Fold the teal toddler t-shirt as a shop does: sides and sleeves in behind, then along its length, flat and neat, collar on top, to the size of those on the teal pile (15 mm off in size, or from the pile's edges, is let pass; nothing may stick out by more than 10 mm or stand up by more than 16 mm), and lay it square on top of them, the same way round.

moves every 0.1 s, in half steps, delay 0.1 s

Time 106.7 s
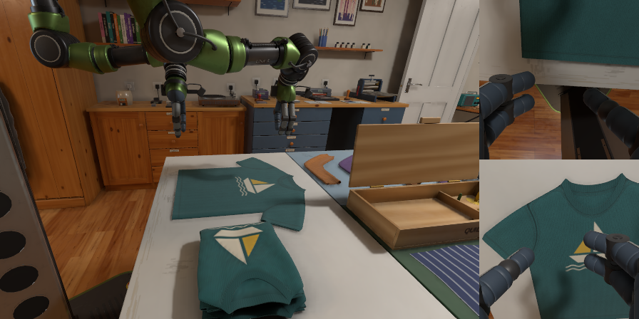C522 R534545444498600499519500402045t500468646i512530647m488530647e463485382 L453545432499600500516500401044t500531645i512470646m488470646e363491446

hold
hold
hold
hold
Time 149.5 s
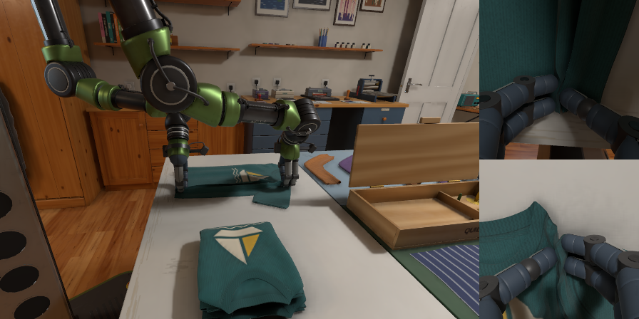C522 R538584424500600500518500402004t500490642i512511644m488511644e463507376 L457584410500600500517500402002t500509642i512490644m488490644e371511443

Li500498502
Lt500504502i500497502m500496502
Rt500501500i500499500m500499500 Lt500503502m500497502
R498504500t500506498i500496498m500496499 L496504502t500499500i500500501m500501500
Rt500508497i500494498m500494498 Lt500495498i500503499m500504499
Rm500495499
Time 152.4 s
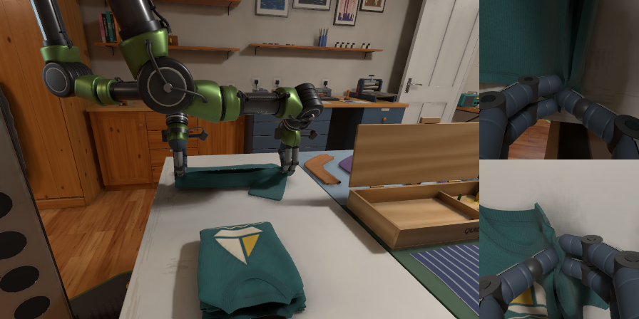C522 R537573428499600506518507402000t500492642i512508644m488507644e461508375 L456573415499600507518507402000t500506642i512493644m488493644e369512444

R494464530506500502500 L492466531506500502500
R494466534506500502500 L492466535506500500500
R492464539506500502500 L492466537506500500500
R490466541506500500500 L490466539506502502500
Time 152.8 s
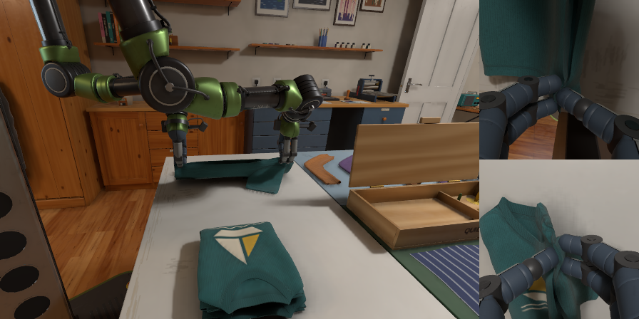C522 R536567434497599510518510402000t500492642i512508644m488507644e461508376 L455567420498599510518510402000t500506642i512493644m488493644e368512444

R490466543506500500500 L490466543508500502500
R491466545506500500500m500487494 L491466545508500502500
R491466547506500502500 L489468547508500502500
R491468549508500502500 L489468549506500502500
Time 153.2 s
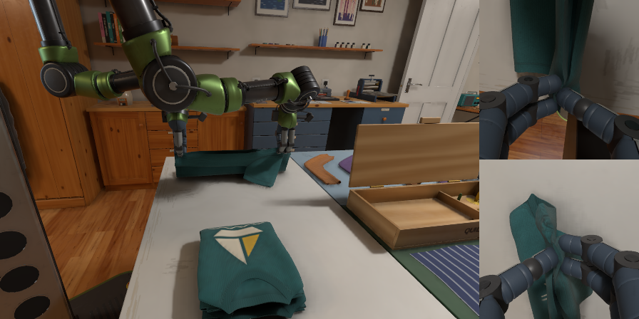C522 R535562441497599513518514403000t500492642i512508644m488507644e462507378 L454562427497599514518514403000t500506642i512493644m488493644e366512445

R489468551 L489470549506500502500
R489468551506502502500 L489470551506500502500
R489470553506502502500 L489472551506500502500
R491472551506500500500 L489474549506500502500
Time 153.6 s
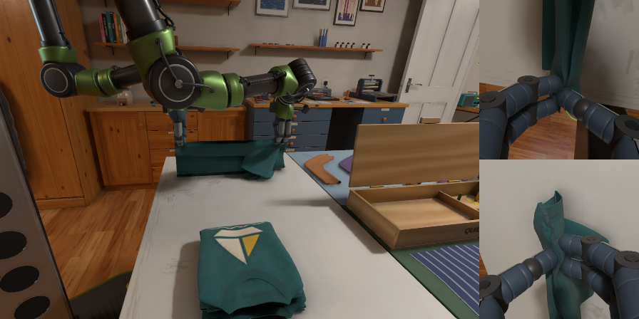C522 R533556450496598517518517403000t500492642i512508644m488507644e463507381 L452556436497598517518518403000t500506642i512493644m488493644e366512445

R491474551506500500500 L489474549506500500500
R491474547506500500500 L489476547506500500500
R491476547 L489476545
R490478543504500502500 L490478543504500502500
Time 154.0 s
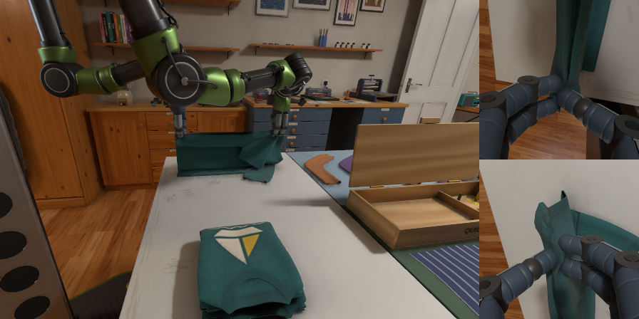C522 R532552459496598520517521404000t500492642i512508644m488507644e464505384 L450552445496598520518521404000t500506642i512493644m488493644e365512446

R490480541504500502500m500487494 L492480541504500502500
R492482537504500500500 L492482537504500502500
R494484532504500500500 L492486531504500502500
R495488522 L493490520
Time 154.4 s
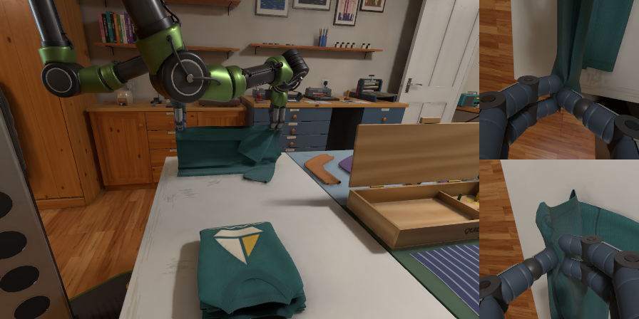C522 R530548466495597522517523404000t500492642i512508644m488507644e466504387 L449548452496597522518523404000t500506642i512493644m488493644e366512446

L497494510502500500500
hold
R498498498
hold
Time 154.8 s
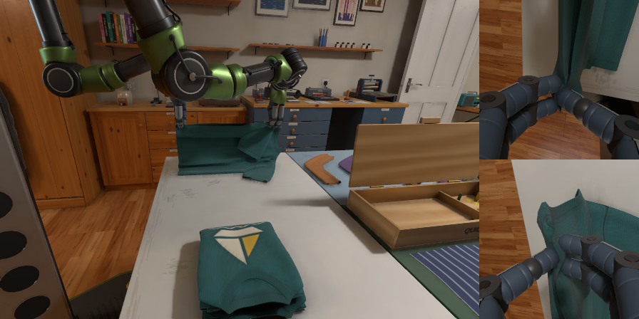C522 R530547469495597523517524404000t500492642i512508644m488507644e466504388 L449547455495597524517524405000t500506642i512493644m488493644e366512446

hold
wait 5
R498504500502500498500 L498504498
R498508498 L498510496
R498514496504500498500 L498516492502502500500
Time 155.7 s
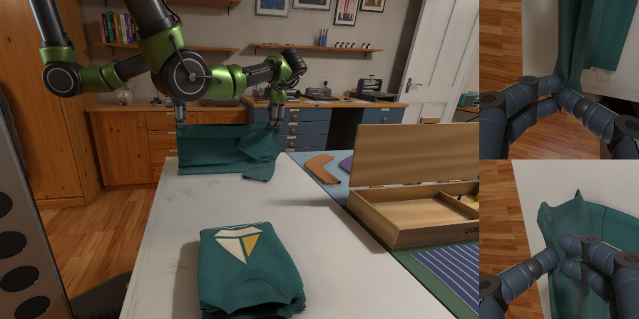C522 R530548469496597524517524405000t500492642i512508644m488507644e466504388 L449547455495597524517524405000t500506642i512493644m488493644e366512446

R498516492504500500500 L499518490506502500500
R499520482508500502500 L501520482508500500500
R502524474510500501500 L501524476510500501500
R504524470510500501500 L502526470510500501500
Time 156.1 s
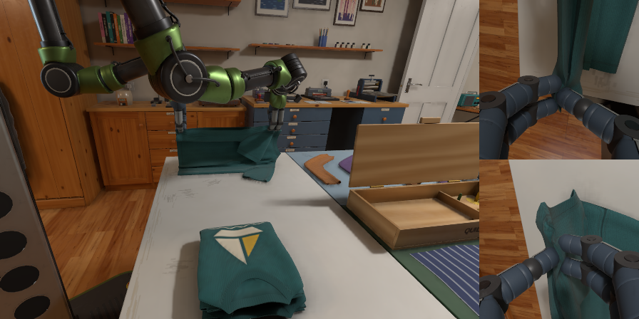C522 R530551467495596527517527405000t500492642i512508644m488507644e465505386 L449551453495596527517527405000t500506642i512493644m488493644e365512446

R504524470510500501500 L502526468510500501500
R502524470510500501500 L504524468510500501500
R502526468512500501500 L502524470510500501500
R504526470512500501500 L502524470512500501500
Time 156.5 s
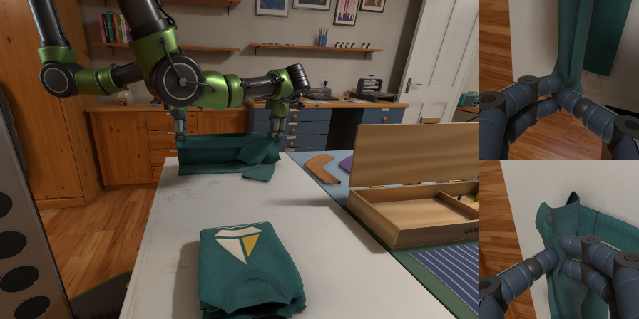C522 R531555462494594533517534407000t500492642i512508644m488507644e464506383 L450556448494594533517534407000t500506642i512493644m488493644e365512446

R504526468512500501500 L502526468512500501500
R504524470510500501500 L504526468512500501500
R504524468510500501500 L502526468510500501500
R504524470510500501500 L502524470510500501500
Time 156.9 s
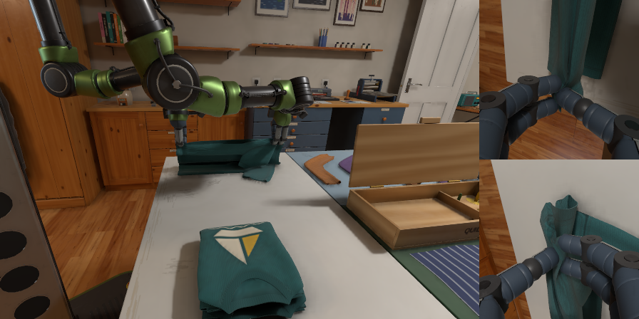C522 R532560457493592540517540410000t500492642i512508644m488507644e463507379 L451560442493591540516541410000t500506642i512493644m488493644e367512445

R502524468512500501500 L502524470510500501500
R502524470512500501500 L502524470510500501500
R502524470512500501500 L502524468510500501500
R504524470510500501500 L502526468510500501500
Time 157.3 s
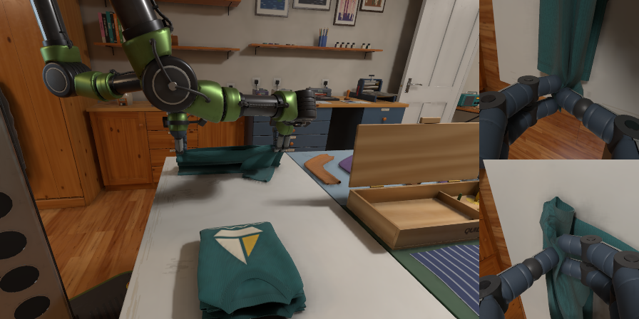C522 R533565452492588546516547413000t500492642i512508644m488507644e462507377 L452565437491589546516547413000t500506642i512493644m488493644e369512444

R502524470510500501500 L502524470510500501500
R502524468510500501500 L502524470510500501500
R502522472510500501500 L502522472510500499500
R503514480 L501516480508500500500
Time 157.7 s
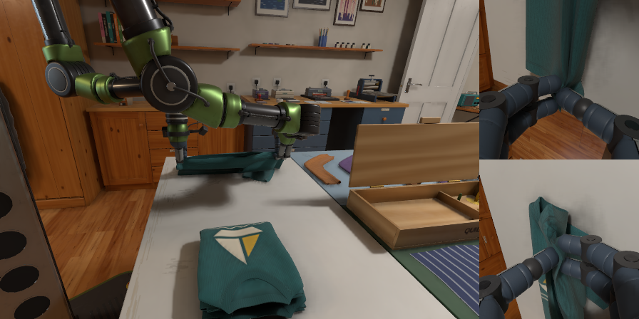C522 R534569446491585552516552416000t500492642i512508644m488506644e463507375 L453569432490585551515552416000t500506642i512493644m488493644e372511442

R499506490
hold
L496500500
hold
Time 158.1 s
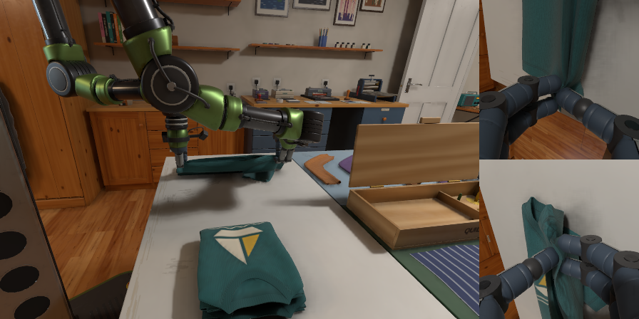C522 R534571445491584553515554417000t500492642i512508644m488506644e464507374 L453571430490584554515555418000t500506642i512493644m488493644e374511441

hold
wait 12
R498498500502500500500
hold
hold
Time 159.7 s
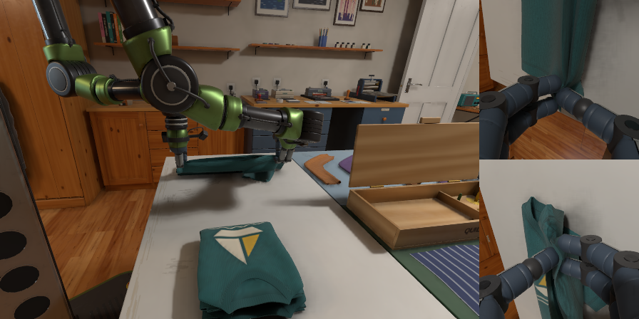C522 R534571445491584553515554417000t500492642i512508644m488506644e464507374 L453571430490584554515554418000t500506642i512493644m488493644e374511441

hold
hold
R498504500 L496506498
R498512498 L498512498
R498518498500502502500 L498518496
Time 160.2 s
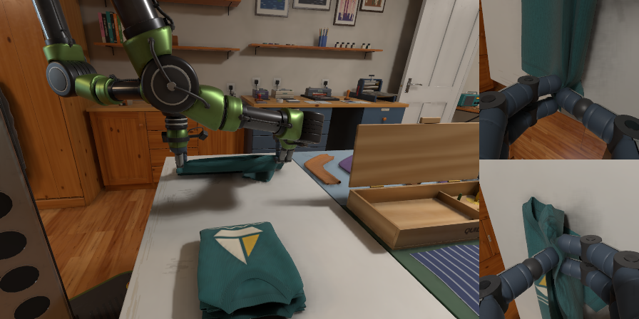C522 R534571445491584554515555418000t500492642i512508644m488506644e464507374 L453571430490584554515554418000t500506642i512493644m488493644e374511441

R498520496 L500520494500502500500
R500518492 L497520490
R499516488 L497518488
R499512486 L499512488498500500500
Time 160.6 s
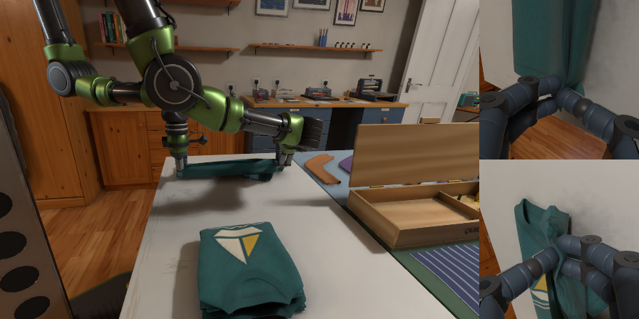C522 R534575444490584554514555418000t500492642i512508644m488506644e465507375 L453574429491584554514555418000t500506642i512493644m488493644e374511441

R499508486498500498500 L499508486
R499506484 L501506484
R501506482 L501508482498500500500
R501508480498500500500 L501508480
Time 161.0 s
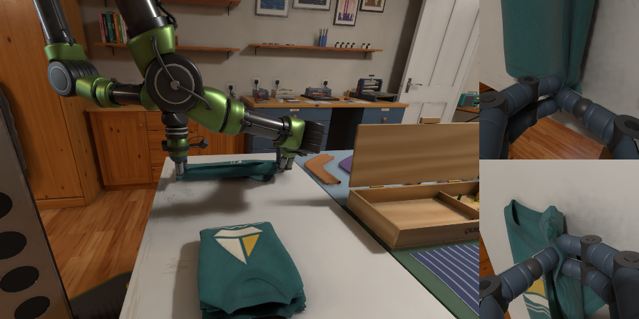C522 R535577441491584554515554417000t500492642i512508644m488506644e466507374 L454576426490584553514554417000t500506642i512493644m488493644e375511440

R503508478496500500500 L501510478496500498500
R503510478 L501510476
R501510476496500498500 L501512476496500498500
R501510476 L501510476
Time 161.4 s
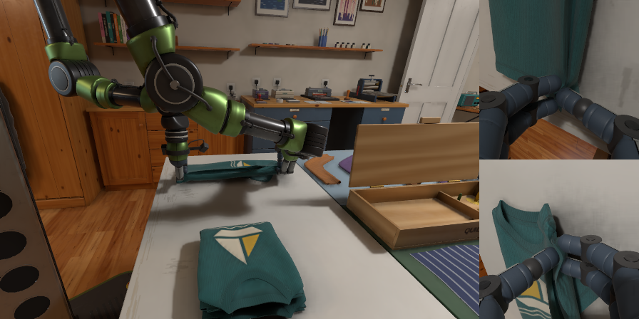C522 R536578438491585552514553416000t500492642i512508644m488506644e466506373 L454578423491585552515553416000t500506642i512493644m488493644e377510439

R501508476 L501510476496500500500
R503508478498500500500 L501508478
R503508480496500500500 L503508478
R503506482 L501506482498500498500
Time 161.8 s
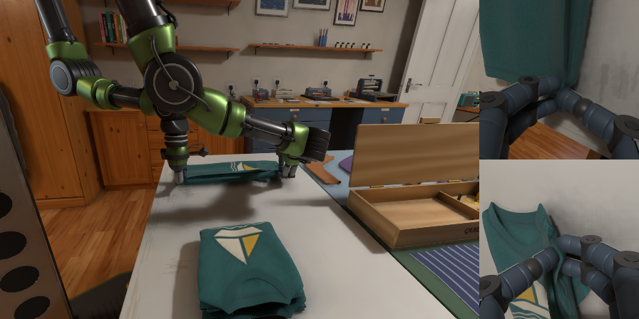C522 R536580433491585551515552416000t500492642i512508644m488506644e467506372 L455580418491586550515551415000t500506642i512493644m488493644e379510438

R499506484 L499506486
L498504492
R498500496 L498502496498500500500
hold
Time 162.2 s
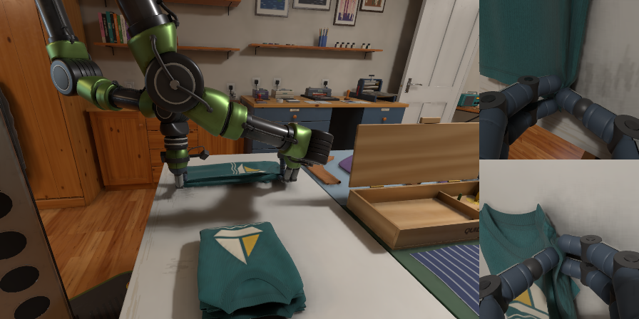C522 R537582431491586550515551415000t500492642i512508644m488506644e468506372 L456582416491586550515550415000t500506642i512493644m488493644e380510437

hold
hold
hold
hold
R498496498498498498500 L496500498
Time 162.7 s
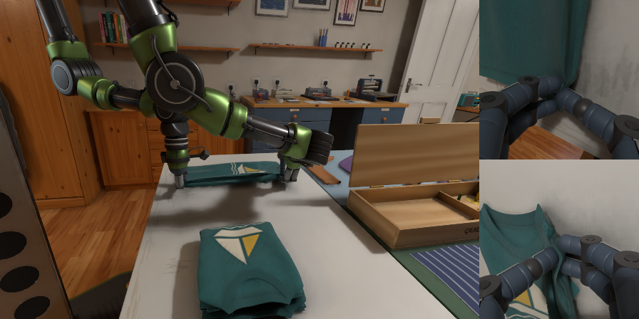C522 R537582430491586550515551415000t500492642i512508644m488506644e468506372 L456582416491587549515550415000t500506642i512493644m488493644e380510437

R500498496496498498500 L496500494500498498500
R500498492 L498500492498498498500
R501500490496500498500 L497500490
R501498490 L497502490496500500500
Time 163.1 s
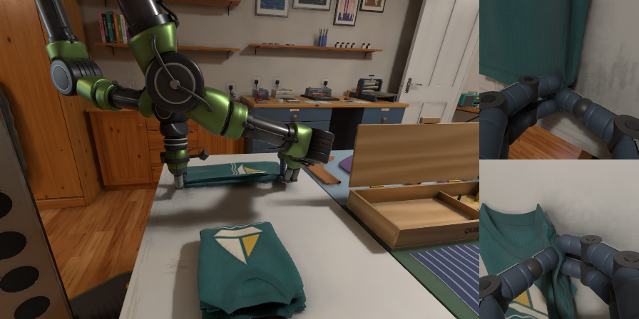C522 R537582430491587548516549414000t500492642i512508644m488506644e468506372 L456582415491587548516549414000t500506642i512493644m488493644e380510437

R501498490496500498500 L497502490
R502498492 L497502490496500500500
R502498492 L498500492
L498500494498500498500
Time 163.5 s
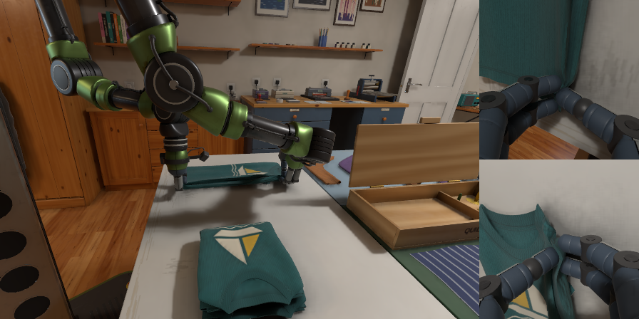C522 R538582428492588547516547413000t500492642i512508644m488506644e468506371 L456582413491588547516548413000t500506642i512493644m488493644e380510436

hold
hold
R498498500
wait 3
R496498498496502498500t500517492i500487494m500488495 L498498500498500500500t500485492i500513494m500514494
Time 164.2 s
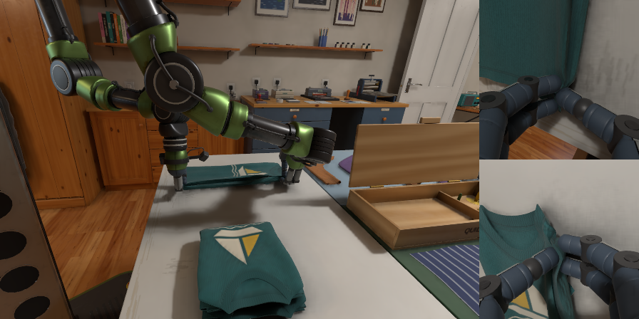C522 R538582427492588546516547413000t500492642i512508644m488506644e468506371 L456582412492588546516547413000t500506642i512493644m488493644e380510436

R496496496492502498500t500515493i500488495m500490496 L498496500494502500500t500487493i500511495m500511495
R496494496492502498500t500511496i500492497m500493498 L500494498492502500500t500492496i500507497m500508497
R496494496492500500500t500499500i500501500m500502500 L498496498492500498500t500502501i500498501m500498501
R498496498492500498500t500492503i500507502m500508502 L498496496492500498500t500509503i500492502m500493502
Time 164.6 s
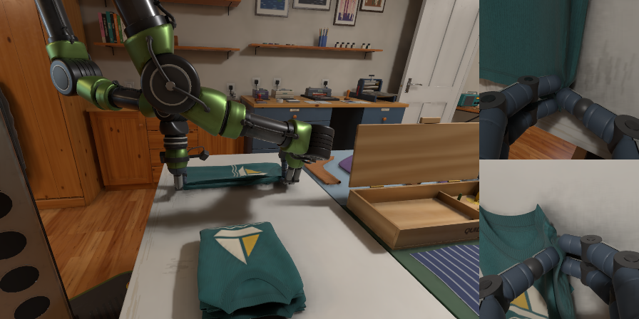C522 R538582427493590543516544411000t500492643i512508645m488507645e466507371 L456582412492590543515544412000t500507642i512493644m488493645e379510437

R498496498492500498500t500490503i500509502m500510502 L498496496492500498500t500511503i500491502m500491502
R498494498492500498500t500489503i500510502m500510502 L500494496492500498500t500513503i500489502m500490502
R498494496494500498500t500494501i500506501m500506501 L500494498494500498500t500506501i500494501m500495501
R498494496494500498500t500495500i500505500m500505500 L498496498494500498500t500505500i500495500m500495500
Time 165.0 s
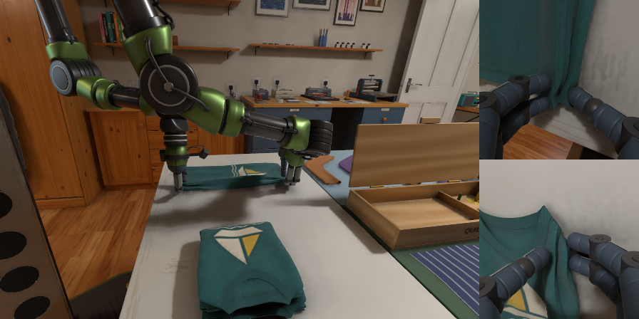C522 R538581426493592539516539409019t500482646i512517647m488517647e465507371 L456581411493592539516540410018t500519646i512483647m488483647e378510438

R498494496492500498500 L498496496492500498500i500497500m500496500
R498494498492500498500t500496500i500504500m500504500 L498496496492500498500t500504500i500496500m500495500
R498494498492500498500i500504500m500504500 L500494496492500498500i500496500
R498496496492500498500t500496500i500505500m500505500 L498496498492500498500t500505500i500495500m500495500
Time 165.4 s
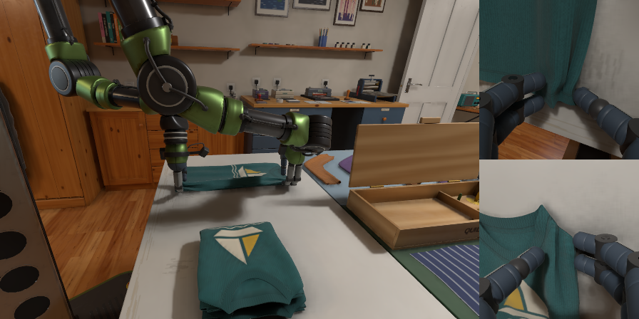C522 R538581426494594535516535408027t500477646i512521647m488521647e464507371 L456581411494593535516536408027t500523645i512479647m488479647e377510438

R498496496492500498500 L498496496492500498500
R498496496492500498500t500495500i500504500m500505500 L498496498494500498500t500505500i500495500m500495500
R498494496494500498500i500503500 L498496496494500498500
R498494496494500498500t500495500i500505500m500505500 L498496498492500498500t500505500i500495500m500495500
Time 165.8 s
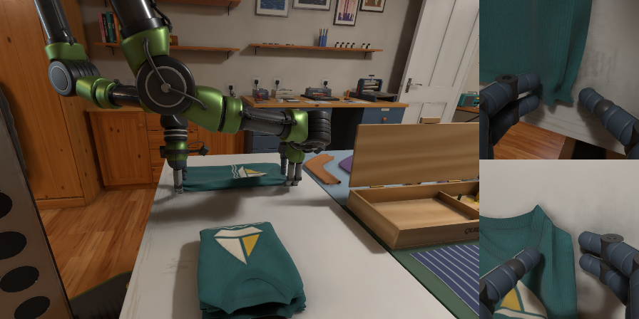C522 R538580425495595530517530406037t500473646i512526647m488527647e463508372 L457580410494595531517531406037t500528646i512474647m488474647e376510439

R498492496492500498500 L498494496492500498500
R498484496490500499500m500502500 L498486496490500499500
R498474496490500499500 L500476494490500499500
R498464496488500499500 L498464496488500497500
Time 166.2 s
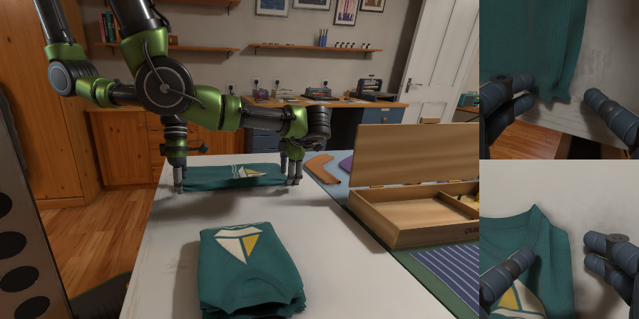C522 R538579424496597525517526405044t500469646i512530647m488530647e462508372 L457579409495596526517526405045t500532646i512470647m488470647e375511440

R498456498486500497500 L498456498486500497500
R498448502484500497500 L496450502484500497500
R496444506484500497500 L496446504484500497500
R496442508482500497500 L496442506484500497500
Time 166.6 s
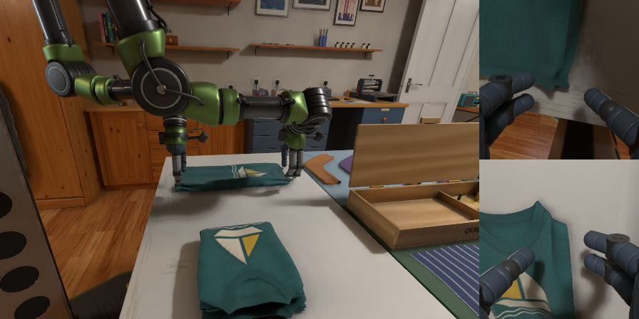C522 R538571424497599517517517403045t500469646i512531647m488530647e461508372 L457571409497598517517517403045t500532646i512470647m488470647e373511441

R496446508484500497500 L496446508484500499500
R496460506488500499500 L496462508488500499500
hold
L498494500
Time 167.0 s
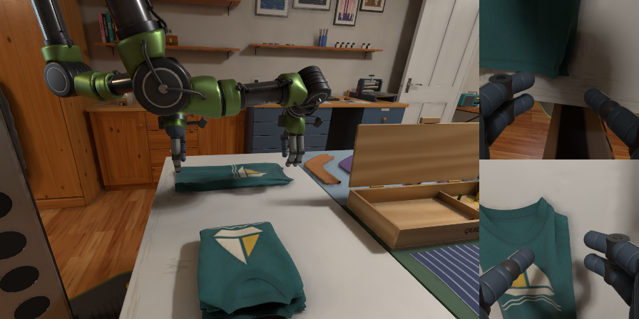C522 R538563425499600508517508402045t500469646i512531647m488530647e460508374 L456563410498600508517509402045t500532646i512470647m488470647e371512443

hold
hold
hold
R492500504t500498500i500501500m500502500 L502502506t500501500i500498500m500498500
R486504507t500496500i500504500m500504500 L509504512t500504500i500496500m500496500
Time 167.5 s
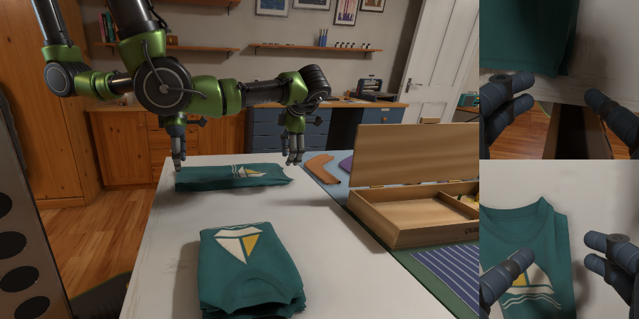C522 R538563425498600508517508402045t500469646i512531647m488530647e460508374 L457563410498600508517508402045t500532646i512470647m488470647e370512443

R481506511 L513506515
R479508511498500498500t500497500m500503500 L517508519498500500500i500497500m500497500
R479508513t500496500i500504500m500504500 L519510521t500503500i500496500m500496500
R477510513498500498500m500504500 L521510523496500498500t500504500i500496500
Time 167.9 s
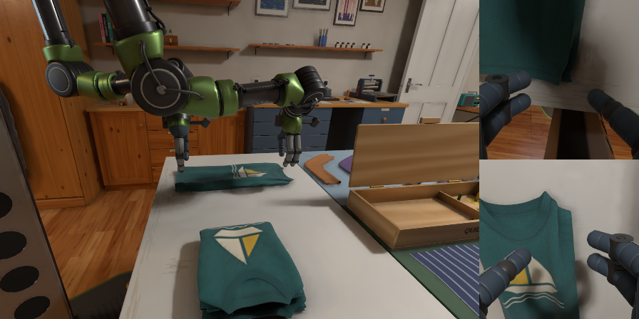C522 R536564426499600507517508402052t500465646i512534647m488534647e459509374 L459564412498600508517508402052t500535646i512466647m488466647e372511443

R473510516498500500500t500495500i500505500m500506500 L521512525t500505500i500495500m500495500
R469512516496500500500m500504500 L523512525
R469512518t500494500i500506500m500506500 L526514527498500500500t500506500i500494500m500494500
R469514520t500496500i500504500m500503500 L528514528496500500500t500504500i500496500m500496500
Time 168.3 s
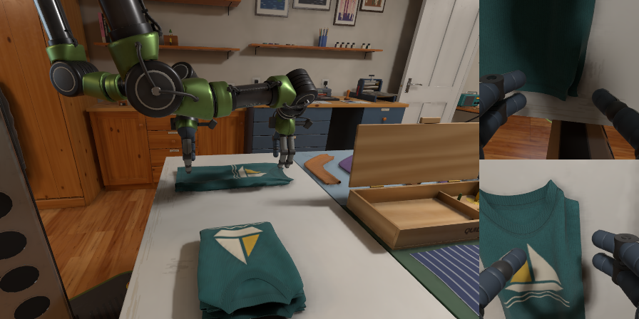C522 R532566428499600506517506402061t500460646i512538647m488539647e456509374 L463566416499600506517506402061t500540646i512462647m488462647e375511443

R469514520498498500500t500493500i500507500m500507500 L530514530t500507500i500493500m500493500
R467514520496498498500t500496500i500504500m500504500 L530514530498500498500t500503500i500496500m500496500
R467514518t500493500i500507500m500507500 L528514528498500498500t500507500i500493500m500493500
R467512518t500496500i500504500m500504500 L528512528t500504500i500496500
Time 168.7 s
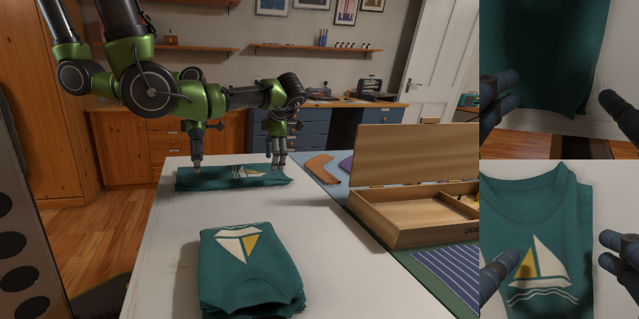C522 R527569432499600504518504402074t500454646i512544647m488545647e453510374 L468569421498600504517504402073t500546646i512455647m488455647e380510444

R469512518498500500500t500493500i500507500m500507500 L526512529496498498500t500507500i500493500m500493500
R469512518498500500500t500496500m500504500 L526512529t500504500i500496500
R471512516t500494500i500507500m500507500 L526512527t500506500i500493500m500494500
R473512516498500498500 L523512525498500498500
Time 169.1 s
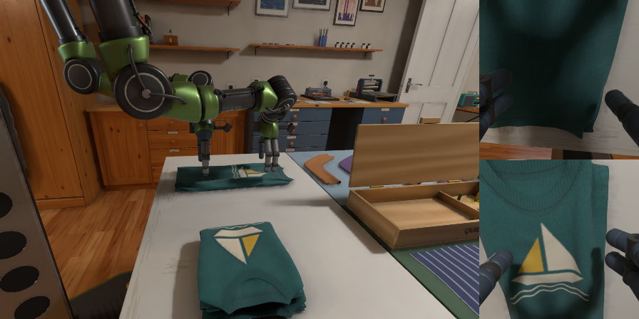C522 R521571435500600502518502402086t500447646i512551647m488551647e450511373 L474571426499600502518502402086t500552646i512449647m488449647e384509445

R477510515t500495500i500505500m500506500 L521510521t500506500i500494500m500495500
R477508513498500500500t500495500i500505500m500505500 L517510521498500500500t500505500i500495500m500495500
R479508511498500500500 L517508517498500500500
R483508509 L515506515m500497499
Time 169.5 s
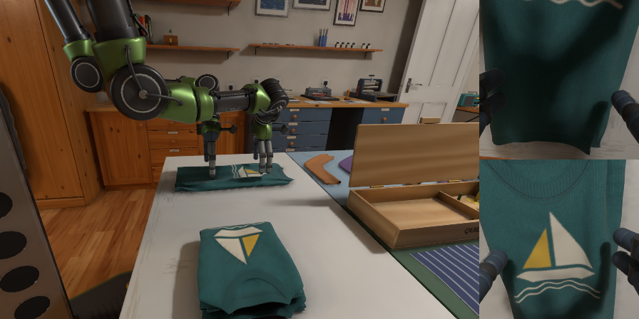C522 R517573437500600501518501402098t500442646i512557647m488557647e448511373 L478573431500600501518501402098t500558646i512443647m488443647e389508446

R488510505 L509512510
R492512502t500497500i500503500m500503500 L502516504t500503500i500497500m500497500
R496514500 L498520500m500498500
R498516500t500495500i500505500m500505500 L498518500t500505500i500495500m500496500
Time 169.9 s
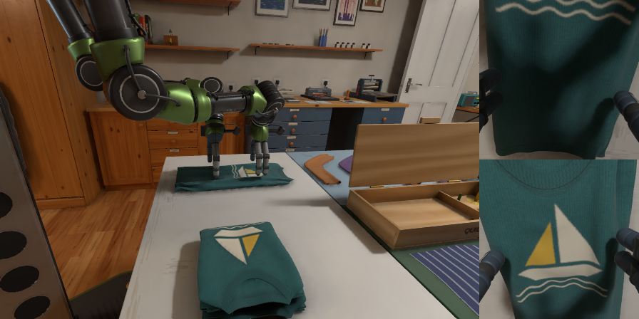C522 R515575439500600500518500402103t500439646i512560647m488559647e447511373 L480576433499600500518500402103t500560646i512440647m488440647e391507447

R498516500 L498518500
R498516500t500496500i500504500m500504500 L498516500t500504500i500496500m500496500
R498514500 L496516500m500497500
R498514500t500497500i500504500m500504500 L498512500t500503500i500496500m500496500
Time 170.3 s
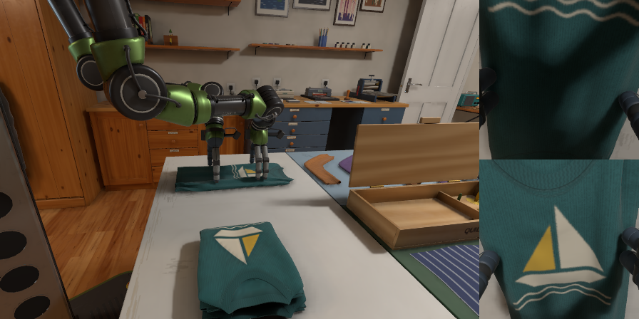C522 R515578439500600500518500402113t500434646i512565647m488564647e447511373 L480579433499600500518500402113t500566646i512435647m488436647e392506447

R498512500 L498512498
R498510500 L498510498t500502500
R498508500 L496508498
L498504500
